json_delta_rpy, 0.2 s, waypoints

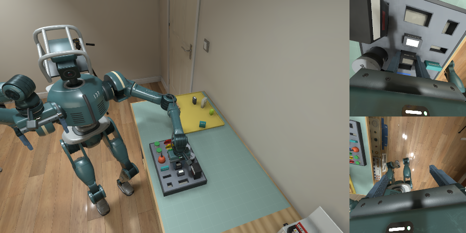R 355 -218 455, 0 0 -100, 0 -100 0, 110. L 561 245 59, 0 0 -100, -42 -91 0, 37. Base. Camera 1002 -220 984, -54 52 -66, 68 73 2

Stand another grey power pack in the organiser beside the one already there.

{"right": {"position": {"x": -0.1, "y": -0.1, "z": 0.1}}, "left": {"position": {"x": 0.0, "y": 0.0, "z": -5.3}, "rotation": {"roll": 0.1, "pitch": -0.1, "yaw": 0.0}, "grip": 0.29}, "base": {"forward": -0.1, "left": 0.0, "turn_left": 0.0}}
